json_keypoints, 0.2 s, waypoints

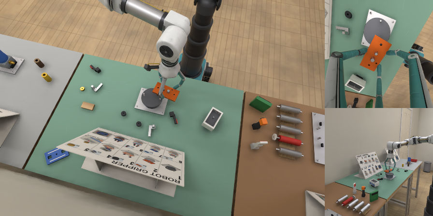R 513 -69 119, 0 0 -100, -99 15 0, 61, tips 0 -47 199, 26 17 199, -27 17 199. Base. Camera 924 12 875, -38 -9 -92, -29 96 2
{"arm": {"points": [513.7, -69.9, 238.9, 553.3, -75.6, 118.8, 473.6, -63.2, 119.0], "thumb": [0.0, -46.6, 199.2], "index": [26.1, 17.0, 198.9], "middle": [-27.3, 17.2, 198.9]}, "base": [0.0, 0.0, 0.000]}

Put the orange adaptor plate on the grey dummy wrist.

{"arm": {"points": [527.8, -123.0, 230.7, 560.9, -123.8, 110.8, 495.7, -123.3, 110.6], "thumb": [0.0, -31.2, 198.0], "index": [25.1, 6.0, 196.9], "middle": [-26.3, 6.2, 196.9]}, "base": [0.1, -0.1, 0.000]}
